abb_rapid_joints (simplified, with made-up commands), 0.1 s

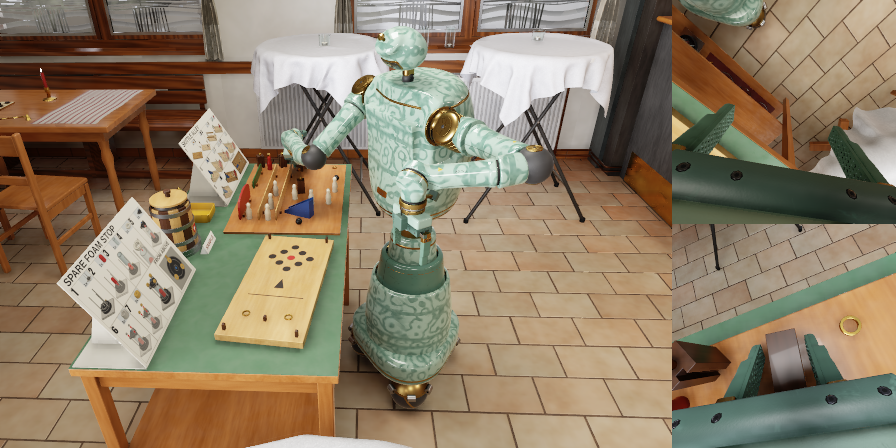R joints 60 -11 100 108 -51 -66 -128, 194 -592 26, -37 -45 -81, -76 64 -1, 48. L joints 36 94 -34 125 122 -102 65, 336 422 199, 0 0 -100, 0 100 0, 110. Torso joints 338. Base. Camera 1032 1328 942, -40 -76 -51, -88 47 -2
T_ROB_R: MoveAbsJ [59.8,-10.5,99.8,108.4,-51.2,-65.9,-127.6], v10, fine, tool0;
T_ROB_R: g_MoveTo 47.7;
T_ROB_L: MoveAbsJ [35.9,94.3,-33.5,125.4,122.0,-101.5,64.6], v10, fine, tool0;
T_ROB_L: g_MoveTo 110.0;
Set_torso [338.3];
Set_base [0.0,0.0,0.0];

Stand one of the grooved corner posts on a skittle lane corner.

T_ROB_R: MoveAbsJ [59.9,-10.5,99.8,108.3,-51.6,-66.3,-127.5], v10, fine, tool0;
T_ROB_R: g_MoveTo 44.8;
T_ROB_L: MoveAbsJ [35.9,94.3,-33.5,125.4,122.0,-101.6,64.7], v10, fine, tool0;
Set_base [0.1,-0.2,0.0];
